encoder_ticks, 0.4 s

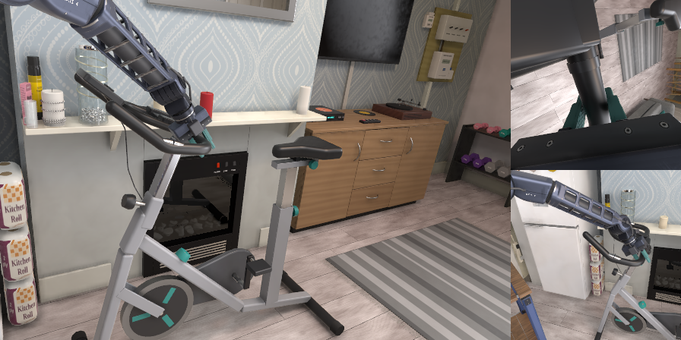R joints -57 48 9 75 -45 34 -28, 650 764 961, 48 30 -82, 70 44 57, 32. Camera 745 -347 1335, 5 93 -36, 99 -1 12
1396,2597,2151,2901,1539,2432,1734,32

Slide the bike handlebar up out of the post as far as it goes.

1424,2590,2193,2827,1572,2498,1656,0
